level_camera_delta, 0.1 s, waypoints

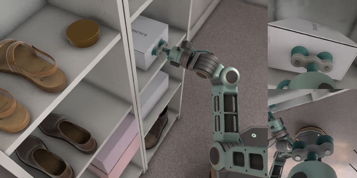R 207 492 762, 0 100 0, 55 0 83, 40. L 28 673 688, -83 1 56, 56 -1 83, 0. Camera 1062, -7 80 60, 100 8 0

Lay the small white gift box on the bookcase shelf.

R500500500 L496503503500500499500
